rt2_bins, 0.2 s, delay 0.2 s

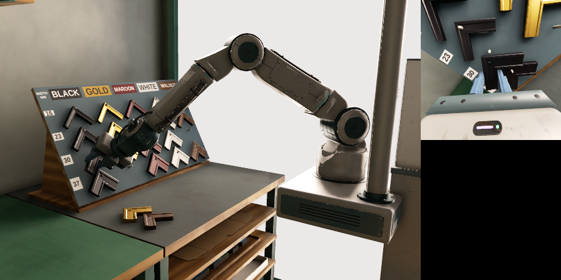R 666 440 139, 88 3 -47, -31 -72 -62, 29. Camera -277 1203 449, 55 -81 -20, -82 -57 1

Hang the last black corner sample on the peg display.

0 129 126 129 128 128 128 255
